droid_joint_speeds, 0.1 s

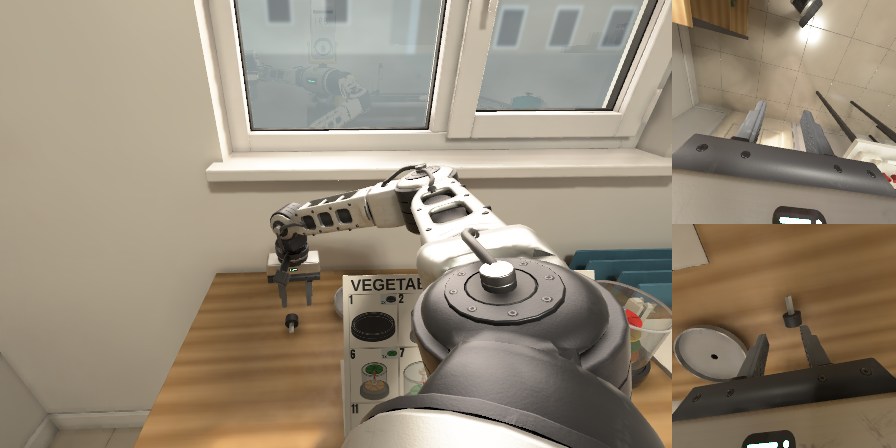R joints 69 72 -92 72 -90 67 -124, 417 -519 870, 0 0 -100, 83 56 0, 45. L joints 93 63 -69 121 104 -109 91, 351 251 1138, 0 0 -100, -50 87 0, 49. Torso joints 477. Base. Head -62 29. Camera 82 -80 1376, 41 -77 -49, -88 -47 0

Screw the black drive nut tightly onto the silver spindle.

[-0.12, -0.21, -0.02, -0.20, 0.01, -0.14, 0.01, 0.59, 0.00, -0.01, 0.00, -0.01, -0.01, 0.00, -0.01, 0.56, 0.000, 0.000, 0.000, 0.00, 0.00, 0.00]
